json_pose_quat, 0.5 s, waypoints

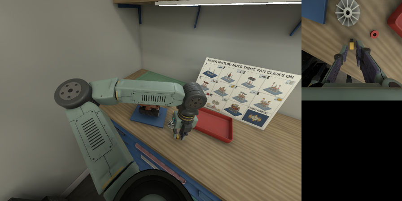R 501 -119 896, 0 0 -100, 11 -99 0, 22. Base. Head 3 42. Camera 240 4 1350, 74 4 -67, 5 -100 0
{"arm": {"position": [0.501, -0.119, 0.896], "rotation": [0.001, -0.999, -0.054, -0.002], "gripper": 0.022}, "base": [0.000, 0.000, 0.000], "head": [0.052, 0.732]}

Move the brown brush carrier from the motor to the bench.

{"arm": {"position": [0.538, -0.082, 0.966], "rotation": [0.001, -0.975, -0.224, -0.003], "gripper": 0.078}, "base": [-0.001, 0.000, 0.000]}
